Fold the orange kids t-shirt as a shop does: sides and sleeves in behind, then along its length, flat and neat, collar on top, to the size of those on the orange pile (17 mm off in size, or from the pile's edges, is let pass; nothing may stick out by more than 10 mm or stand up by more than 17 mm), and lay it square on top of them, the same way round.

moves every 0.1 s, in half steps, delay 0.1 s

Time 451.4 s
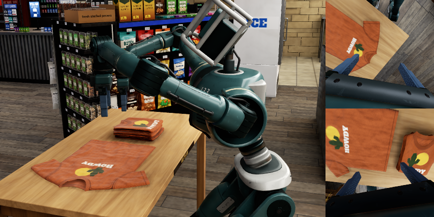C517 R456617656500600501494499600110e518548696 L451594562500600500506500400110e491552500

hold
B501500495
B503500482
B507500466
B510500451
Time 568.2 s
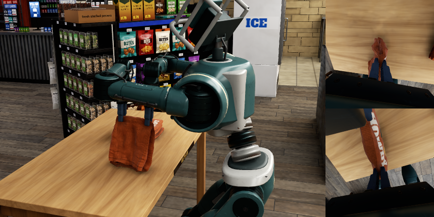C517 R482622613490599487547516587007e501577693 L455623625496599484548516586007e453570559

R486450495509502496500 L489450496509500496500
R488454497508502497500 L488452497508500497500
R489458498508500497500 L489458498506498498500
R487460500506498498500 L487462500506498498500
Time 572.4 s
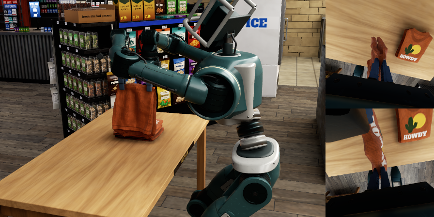C517 R485595643497600501527500596007e509558710 L456596649503600500526500597007e468556576

B494462505
B494462505
B495462505
B495462505
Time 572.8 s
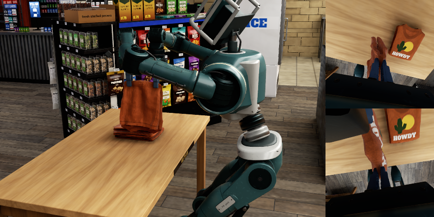C517 R492595658497600501525500597007e514558725 L463596663503600500525500597007e475556589

B494462505
B494462505
B495463504
B495464504
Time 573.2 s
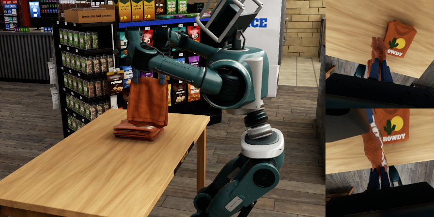C517 R498595672497600501524500597007e519558740 L469596677503600500523500597007e482556604

B495466505
B495467505
B496469504
B496471503
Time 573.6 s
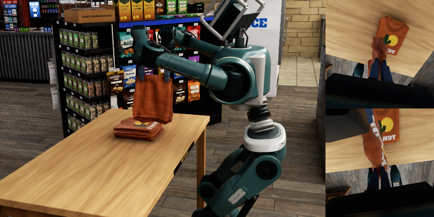C517 R503595685497600501522500597007e524558753 L474596690503600500522500598007e489556617

B496473503
B496475504
B497477503
B497480502
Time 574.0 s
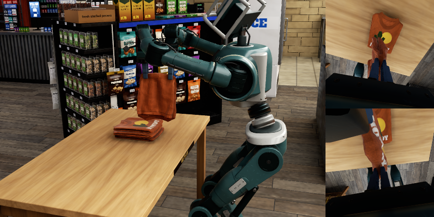C517 R507595695497600501521500598007e527558764 L478596700503600500521500598007e494556627

B498483502
B498487502
B498490502
B499493501
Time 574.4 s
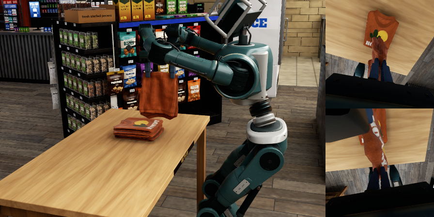C517 R509595702497600501521500598007e529558771 L480596706503600500520500598007e497556634

B500495500
hold
hold
hold
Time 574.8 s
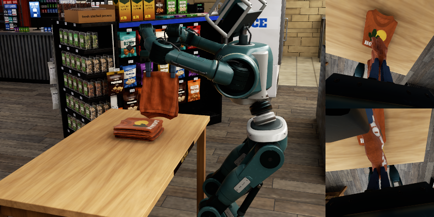C517 R510595703497600501521500598007e530558773 L481596707503600500520500598007e497556636

hold
hold
hold
hold
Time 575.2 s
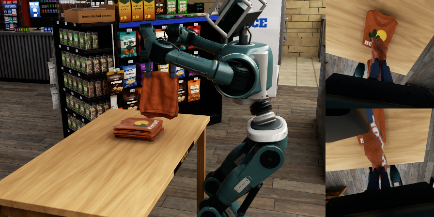C517 R510595703497600501521500598007e530558773 L481596707503600500520500598007e497556636

hold
R497500502500498500500 L494500499500498500500
R494498505500494500500 L490500497502496499500
R490498507500492500500 L489500498502494499500
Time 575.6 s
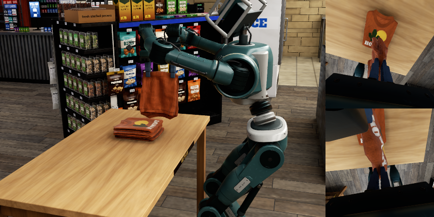C517 R509595703497600501519500598007e530558773 L480596707503600500519500598007e497556636

R489500506500492500500e505490504 L488498497500490500500
R488500507503490500500e507484502 L486498498500488500500
R486498508503488500500e506486501 L485498496503488500500
R483500510503486500500e504494502 L482500496503488500500
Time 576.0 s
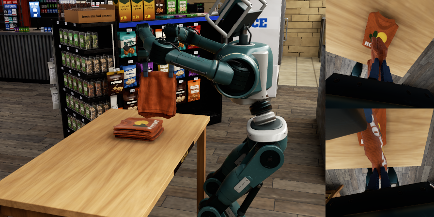C517 R507595705497600501513499599007e531556774 L478596707504600501513499599007e497556636

R481500512503486500500 L482500496502486499500
R478498511503486500500 L482500496502484499500
R478498511503484500500 L479498496503484500500
R478500511503482500500 L476498495504484502500
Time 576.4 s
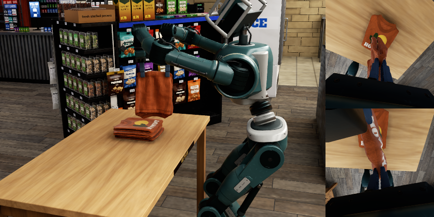C517 R502595708496600503501497600007e531556774 L473596705504600503501497600007e497557635

R474500512503482500500 L476500495504482502500
R472500513504482502500e502492499 L476500495503480500500
R471500514504480502500e506480498 L476498495504480499500
R469498516504480502500e503488498 L475498496506480501500
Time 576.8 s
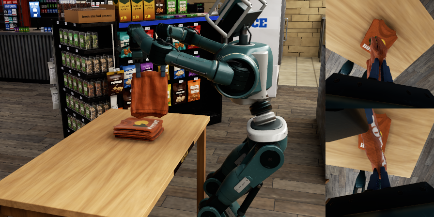C517 R497595710495600505487494599007e531556774 L468596704502600506487494599007e497557634

R468498514506480501500e499498496 L474500495504480502500
R466500515506480501500e497498492 L471500494504478502500
R465498516505478504500e496502495 L471498494507478502500
R462498516505478504500e496502495 L474498495507478502500
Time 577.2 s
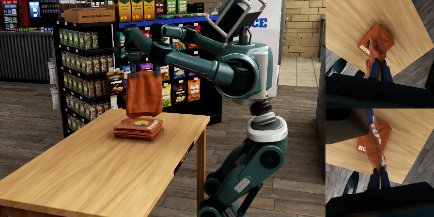C517 R489595714494599508472491596007e531554773 L462596703500599510471490595007e497557634

R460500517505478504500e495504494 L472500496505478504500
R460500517506478505500 L470500497505478504500
R459500516506476505500 L470500497505476504500
R456500515506476505500 L472500496505476504500
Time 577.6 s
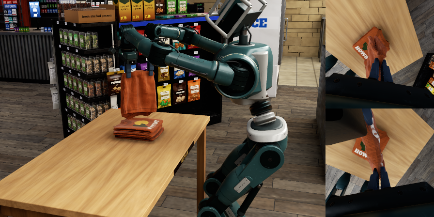C517 R481595718489599511456486589007e530555772 L455596702495599514455485588007e496558632

R456500515506476505500 L472500496506476505500
R455500517508476507500 L470500497508474504500
R455500517508476507500 L472500496506474505500
R455502517508476507500 L470500497508476507500
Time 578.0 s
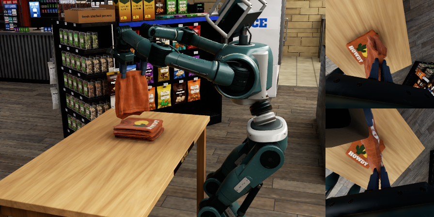C517 R471595721483598513441480578007e528556770 L449596702489598518440479577007e496558632

R454502515508476507500 L472500499509476508500
R454500515506476508500 L472502499506476508500
R454500515507476510500e499496496 L473502500506476508500
R452500513507478510500 L474500502506478508500
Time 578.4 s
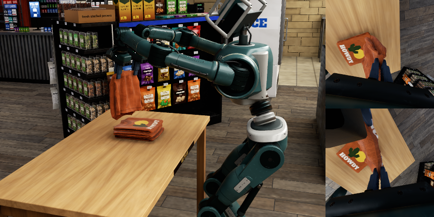C517 R461595725476596514429473565007e527558768 L442596701480596520428472564007e496558630

R454500512506480511500 L473500500506478508500
R454502512506482511500 L472502503507480510500
R455500514506482511500 L472502503506482511500
R458500511504484509500 L472502503504484509500
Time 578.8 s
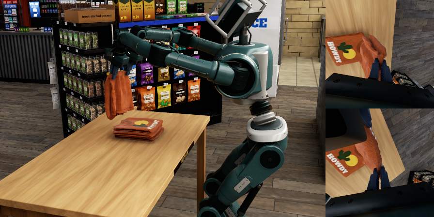C517 R450595728467593515423464552007e526558766 L436596702470593520421464550007e496558631

R460502510504486509500 L472500506504486509500
R459504509506488511500 L472502506504486509500
R459506509504488512500 L469506506504488509500
R458508511504490512500 L468510507504488512500
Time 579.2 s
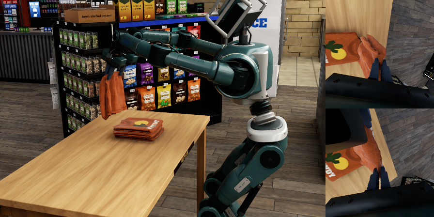C517 R441596730459590514420457542007e525560764 L430597703461590520419457540007e496559633

R457512513504490512500 L467512510504490512500
R460518510503492510500 L469514508504492512500
R466518508503494510500 L472518506504492509500
R475518506503494508500 L479520506503494508500
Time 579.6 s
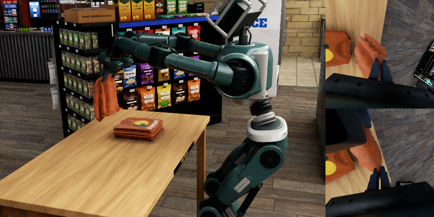C517 R432599733451586513421450536007e523563763 L423600705452586519421449533007e496561636

R484520505502496506500 L485520504502496506500
R493520500501498504500 L494520502501498504500
R498520501501500504500 L498520501501500504500
R500522500 L500522500
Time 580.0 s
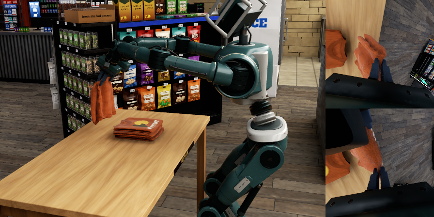C517 R429604733447584513423446533007e523566763 L420605705448584519422445530007e495564637

R500522500501500502500 L502522499
R500522500 L500522500
R502522499 L500520500501498502500
R500520500 L500520500
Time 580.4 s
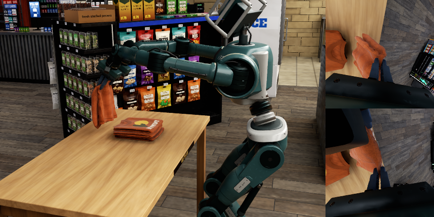C517 R429609734446583514423445533007e523569764 L420610705448583519422444530007e495566635

R500514500 L500516500
R500508500 L500508500
L500502500
hold
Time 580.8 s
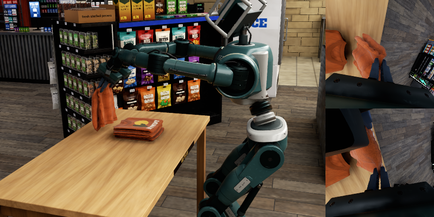C517 R429612733446583514423445533007e523570765 L420612705447583519423444529007e494567635

hold
hold
hold
hold
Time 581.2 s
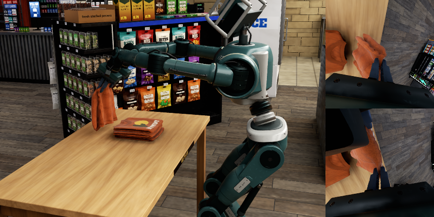C517 R429612733446583514423445533007e523570765 L420613705447583519422444529007e494567635

hold
hold
hold
hold
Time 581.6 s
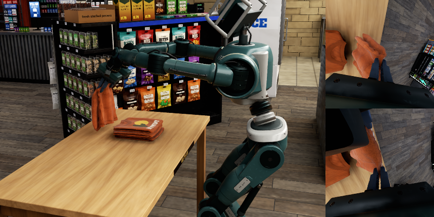C517 R429611733446583514423445533007e523570765 L420612705447583519422444529007e494567635

hold
hold
hold
R507502500 L506502498
R514502499500500503500 L514502495500502500500
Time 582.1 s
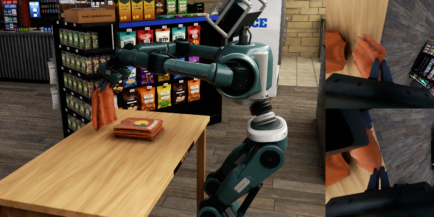C517 R429611733446583514423445533007e523570765 L420612705447583519423444529007e494567635

R518504497 L517502492
R520504493 L520504493
R524506492 L522506493
R527506492 L527506492
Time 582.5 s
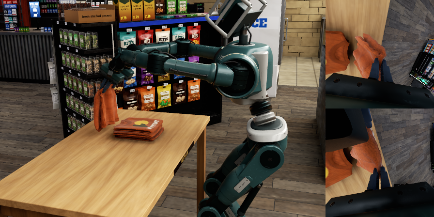C517 R433612733445582514424444533007e524570768 L424613704447583519423444530007e494566631

R528506491499500498500 L528506491
R530506490e509492516 L530508490
R534508489 L533508488
R534508489 L534506489
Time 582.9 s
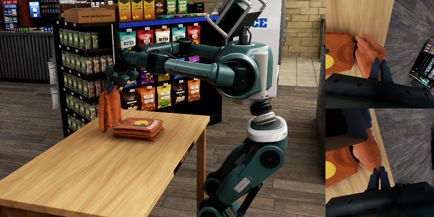C517 R439614731445583513424444534007e526570772 L430615702447583519423444530007e494565625

R536508488 L536508488
R537508489 L536508488
R537508489 L536510488
R538510487 L538510487e504488479
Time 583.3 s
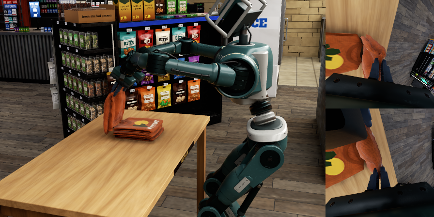C517 R447615728445583513424444534007e528570776 L438616699447583520423444530007e494564619

R538512487 L538512487e504490479
R536512488501500502500 L536512488501498502500
R534514489 L534514489
R533514490 L533514490
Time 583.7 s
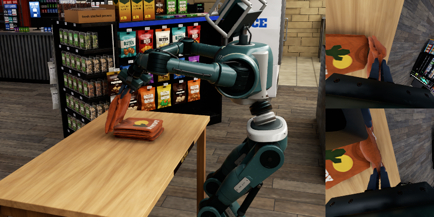C517 R455618725445582514425443533007e530570778 L446619697447582520423443529007e495563614

R531514492 L531514492
R528514491 L528514491
R527516492e504498505 L526516491
R524516492 L523516490
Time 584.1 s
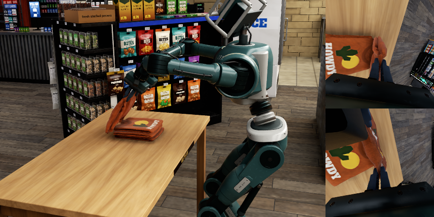C517 R461621724444582514425443533007e530571780 L452621695446582520423443529007e496564611

R521512492 L520514493
R518512494 L518512494
R515512496 L516512495
R512510496 L512510496
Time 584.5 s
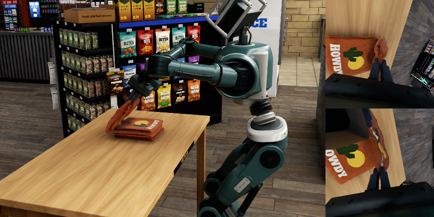C517 R466624722444582514425443533007e531572780 L458625693446582520423443529007e496565609

R508506497 L506506498
hold
hold
hold
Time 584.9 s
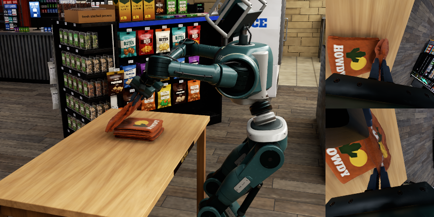C517 R468626721444582514425443533007e531572780 L459626692446582520423443529007e496566608

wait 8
R504502499500498500500 L506502501
R509506498 L510508500500500503500
R512510499 L514512499
R514512499 L515512496500500500500
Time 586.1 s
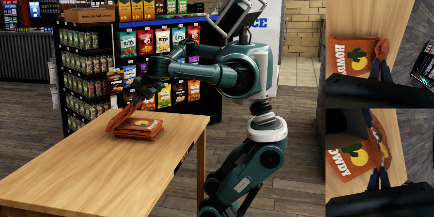C517 R469626721444582514424443533007e531573781 L461628692445582520424442529007e496566609

R518514497 L516514495
R519518496 L518516497e497528492
R519520496 L518518497e496542488
R520520497 L519520496e497546490
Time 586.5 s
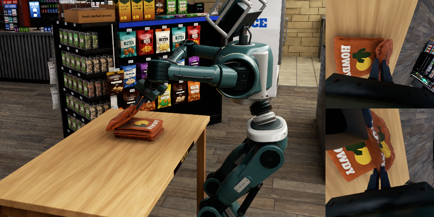C517 R473630720444582514425443533007e531574781 L465631692446582520424442529007e495569608

R522520496 L521520494e499548488
R522522496 L522522496e498548491
R522524496e500506500 L522524496e502548493
R522524496e500510500 L521524494e504548495
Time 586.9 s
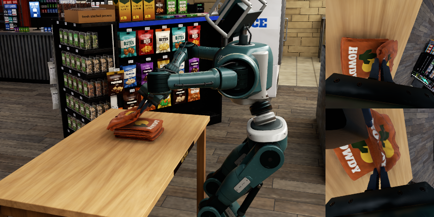C517 R478635719444582514425443533007e531577782 L469636691446582519424442529007e495580606

R521524494 L520524493e505544496
R521526494 L521526494e505540494
R520522493 L519524496e506538495
R520522493 L518524494e508538497
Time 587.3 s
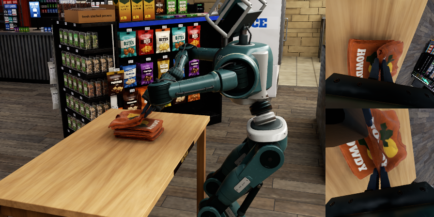C517 R482640718444582514425443533007e531579782 L474641689446582520424442529007e496589604

R516522495 L514522495e508534497
R515520496 L514520495e506526495
R512518496 L515518496e506522495
R512516496 L510516497e506520498
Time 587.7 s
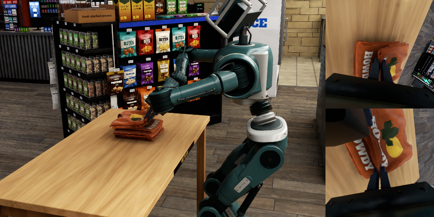C517 R486645717444582514425443533007e531582781 L477646688446582519424442529007e497597603

R509514496 L508514497e505516496
R508512497 L508512497e505514496
Le503508498
hold
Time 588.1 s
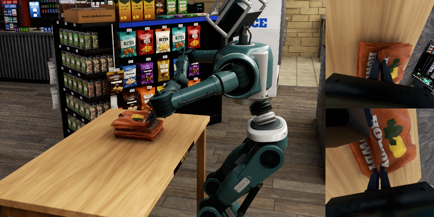C517 R488648716444582514425443533007e530584780 L479649688446582519424442529007e499600603

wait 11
R503502500 L503502500
R507504500499500498500 L506504501
R509506498499502498500 L507506500499502498500
R508506497 L508506497
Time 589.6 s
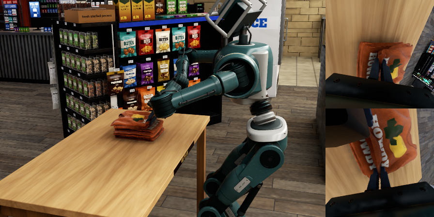C517 R488648716444582514425443533007e530584780 L480649688446582519424442529007e499601603

R509506496 L509506496
R512504496 L510506497
R510504497500502500500 L508504497500502500500e505512496
R508504497 L504504499
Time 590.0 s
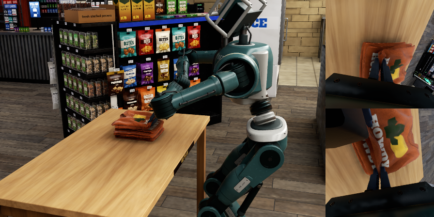C517 R490649716444582514425443534007e530585780 L481650687446582520424443530007e499602602

L502502499
hold
hold
hold
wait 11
